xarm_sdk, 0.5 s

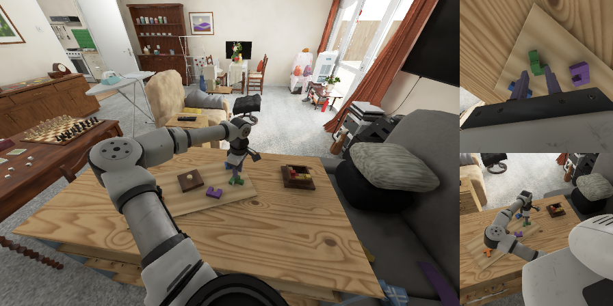R 735 23 76, -1 0 -100, -93 38 1, 32. Base. Camera 256 9 574, 77 8 -63, 10 -99 0
arm.set_servo_cartesian([734.6, 23.4, 76.4, 179.7, 0.0, -112.2])
arm.set_gripper_position(248)
base.move(0.0, 0.0, 0.0)

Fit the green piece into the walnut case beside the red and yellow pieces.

arm.set_servo_cartesian([736.8, 22.0, 60.9, 179.6, 0.1, -112.8])
